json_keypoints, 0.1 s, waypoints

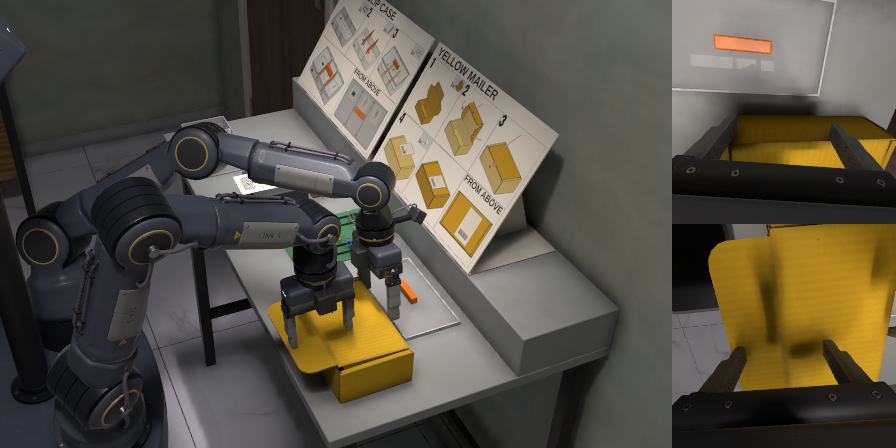R 434 -195 92, 5 0 -100, 100 0 5, 90. L 576 -130 66, 0 -17 -99, 0 -99 17, 108. Base. Camera 35 -1172 1073, 33 74 -58, 92 -40 0
{"right": {"points": [427.9, -194.9, 211.7, 379.6, -194.3, 89.0, 489.1, -194.8, 94.8]}, "left": {"points": [576.2, -109.6, 184.7, 576.0, -192.7, 77.1, 576.0, -66.9, 55.7]}, "base": [0.0, 0.0, 0.000]}

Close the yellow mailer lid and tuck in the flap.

{"right": {"points": [427.8, -194.9, 212.0, 379.7, -194.4, 89.1, 489.3, -194.7, 95.2]}, "left": {"points": [576.1, -109.7, 185.2, 575.7, -192.9, 77.6, 576.0, -67.0, 56.1]}, "base": [0.5, -0.6, 0.001]}
